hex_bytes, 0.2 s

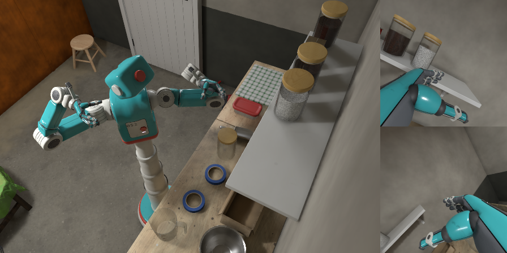R -344 760 644, 100 1 -1, -1 9 -100, 63, tips 10 -8 81, 14 69 82, 3 70 83, -8 70 80, -19 69 68. L 45 805 739, 1 3 -100, -99 14 -1, 63, tips 10 8 81, 14 -69 82, 3 -70 83, -8 -70 80, -19 -69 68. Camera 1443, -4 80 60, 100 5 0

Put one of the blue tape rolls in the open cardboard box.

8008008008008008000008008008008008008008008008008008008008008008007337EC89E78B6B288A000800800800800800800800800800800800800800800800
